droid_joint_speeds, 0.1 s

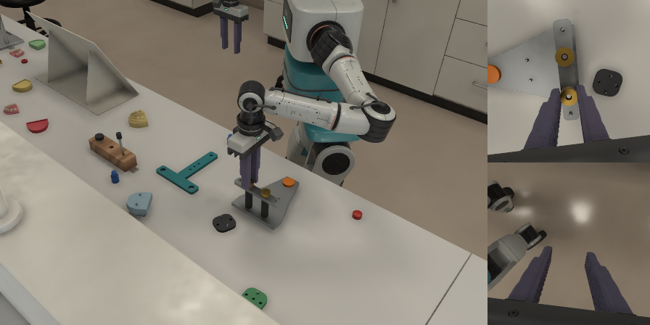R joints 121 50 -108 131 -70 83 -149, 321 -179 168, 0 0 -100, 72 -70 0, 49. L joints 121 105 -110 113 86 -101 149, 295 520 116, 0 0 -100, 65 76 0, 23. Torso joints 389. Base. Camera 372 1502 966, -5 -78 -62, -100 5 1

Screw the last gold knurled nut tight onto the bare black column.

[0.00, 0.00, 0.00, 0.00, 0.00, 0.00, 0.00, 0.62, -0.20, -0.05, 0.14, -0.03, 0.05, 0.07, -1.99, 1.00, 0.001, 0.000, 0.000, 0.00]
